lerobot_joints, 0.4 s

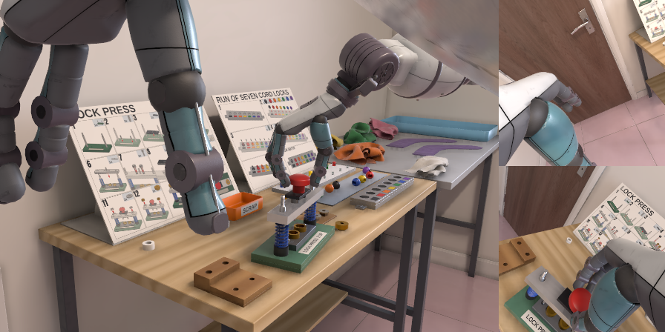R joints 142 60 -97 122 71 -66 52, 712 -182 151, 0 0 -100, 96 28 1, 34, tips 19 28 153, 35 81 155, 10 84 155. L joints 133 85 -63 122 86 -88 37, 598 428 306, 0 0 -100, -100 0 0, 119, tips 22 14 152, 30 -130 154, 6 -130 154. Torso joints 267. Base. Camera 396 625 387, 45 -86 -24, -88 -47 2
{"right_j1.pos": 141.9, "right_j2.pos": 59.8, "right_j3.pos": -97.4, "right_j4.pos": 121.9, "right_j5.pos": 71.1, "right_j6.pos": -65.6, "right_j7.pos": 51.6, "right_grip.pos": 29, "right_thumb_x.pos": 18.6, "right_thumb_y.pos": 27.8, "right_thumb_z.pos": 153.0, "right_index_x.pos": 34.9, "right_index_y.pos": 81.2, "right_index_z.pos": 155.0, "right_middle_x.pos": 9.5, "right_middle_y.pos": 83.8, "right_middle_z.pos": 154.6, "left_j1.pos": 132.5, "left_j2.pos": 85.1, "left_j3.pos": -62.8, "left_j4.pos": 122.5, "left_j5.pos": 85.7, "left_j6.pos": -88.1, "left_j7.pos": 36.9, "left_grip.pos": 100, "left_thumb_x.pos": 21.5, "left_thumb_y.pos": 13.6, "left_thumb_z.pos": 151.9, "left_index_x.pos": 29.9, "left_index_y.pos": -129.6, "left_index_z.pos": 153.6, "left_middle_x.pos": 5.8, "left_middle_y.pos": -130.2, "left_middle_z.pos": 154.5, "t1.pos": 266.5, "forward.pos": 0.0, "left.pos": 0.0, "turn_left.pos": 0.0}

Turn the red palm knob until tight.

{"right_j1.pos": 136.0, "right_j2.pos": 56.3, "right_j3.pos": -90.2, "right_j4.pos": 123.7, "right_j5.pos": 63.0, "right_j6.pos": -81.3, "right_j7.pos": 72.8, "right_grip.pos": 16, "right_thumb_x.pos": 30.6, "right_thumb_y.pos": 47.8, "right_thumb_z.pos": 149.0, "right_index_x.pos": 32.4, "right_index_y.pos": 71.0, "right_index_z.pos": 151.9, "right_middle_x.pos": 8.7, "right_middle_y.pos": 72.0, "right_middle_z.pos": 150.6, "left_j1.pos": 133.0, "left_j2.pos": 85.2, "left_j3.pos": -63.6, "left_j4.pos": 122.5, "left_j5.pos": 85.7, "left_j6.pos": -87.8, "left_j7.pos": 36.9, "left_grip.pos": 100, "left_thumb_x.pos": 21.5, "left_thumb_y.pos": 13.6, "left_thumb_z.pos": 151.9, "left_index_x.pos": 29.9, "left_index_y.pos": -129.6, "left_index_z.pos": 153.6, "left_middle_x.pos": 5.8, "left_middle_y.pos": -130.2, "left_middle_z.pos": 154.5, "t1.pos": 267.8, "forward.pos": 0.0, "left.pos": 0.0, "turn_left.pos": 0.0}
